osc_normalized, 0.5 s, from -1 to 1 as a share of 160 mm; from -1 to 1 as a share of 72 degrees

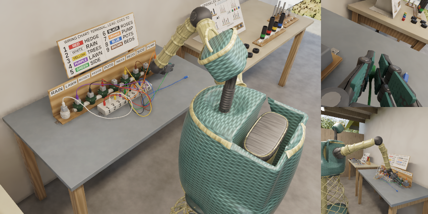R 733 -696 80, 9 -87 -48, -100 -10 0, 12. Base. Camera -266 944 1355, 41 -64 -65, -82 -58 5

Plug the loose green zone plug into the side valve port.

[0.083, 0.047, 0.390, 0.283, 0.038, 0.043, 1.00, 0.000, 0.000, 0.000]
